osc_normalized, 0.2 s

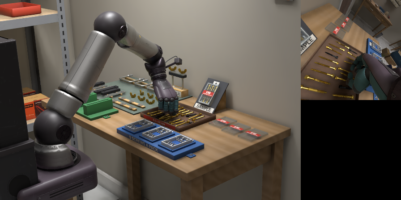R 572 72 23, 3 13 -99, -19 -97 -14, 1, tips 18 35 107, 19 58 108, 6 44 74, -10 40 66, -21 39 60. Base. Camera -537 -1192 653, 60 74 -32, 77 -64 -4

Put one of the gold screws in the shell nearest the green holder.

[-0.001, -0.010, 0.002, -0.002, 0.002, 0.199, 0.99, 0.000, 0.000, 0.000, 0.000, 0.000, 0.000, 0.000, 0.000, 0.000, 0.000, 0.000, 0.000, 0.000, 0.000, 0.000, 0.000, 0.000, 0.000]
